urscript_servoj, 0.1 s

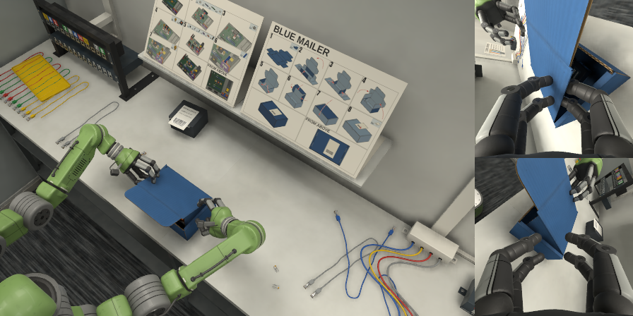R joints 24 10 65 32 111 -139 5, 587 -205 1001, 18 80 -58, 66 33 67, 36, tips 19 -26 146, 18 26 146, -18 25 146, -18 -25 146. L joints 6 6 53 47 96 -115 -20, 603 34 965, 16 -84 -52, -38 44 -81, 4, tips 18 11 143, 18 -9 142, -18 -6 141, -18 11 144. Torso joints 691. Base. Camera 131 -666 2168, 48 35 -81, 58 -81 0
servoj([0.4222, 0.1662, 1.1275, 0.5527, 1.9289, -2.4221, 0.0827]) # right
rq_move(182) # right
set_thumb([0.019, -0.026, 0.146]) # right
set_index([0.018, 0.026, 0.146]) # right
set_middle([-0.018, 0.025, 0.146]) # right
set_ring([-0.018, -0.025, 0.146]) # right
servoj([0.1004, 0.0990, 0.9213, 0.8183, 1.6834, -2.0075, -0.3420]) # left
rq_move(246) # left
set_thumb([0.018, 0.011, 0.143]) # left
set_index([0.018, -0.009, 0.142]) # left
set_middle([-0.018, -0.006, 0.141]) # left
set_ring([-0.018, 0.011, 0.144]) # left
set_torso([0.691])
set_base([0.000, 0.000, 0.0000])

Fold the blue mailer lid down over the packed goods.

servoj([0.3756, 0.1228, 1.3271, 0.4732, 1.8735, -2.5091, 0.4252]) # right
rq_move(177) # right
set_thumb([0.019, -0.028, 0.147]) # right
set_index([0.018, 0.029, 0.146]) # right
set_middle([-0.018, 0.029, 0.146]) # right
set_ring([-0.018, -0.028, 0.146]) # right
servoj([0.0923, 0.0769, 0.9214, 0.8574, 1.6420, -1.9893, -0.3938]) # left
rq_move(254) # left
set_thumb([0.018, 0.004, 0.140]) # left
set_index([0.018, 0.002, 0.138]) # left
set_middle([-0.018, 0.000, 0.138]) # left
set_ring([-0.018, -0.006, 0.134]) # left
set_base([0.000, 0.000, -0.0002])
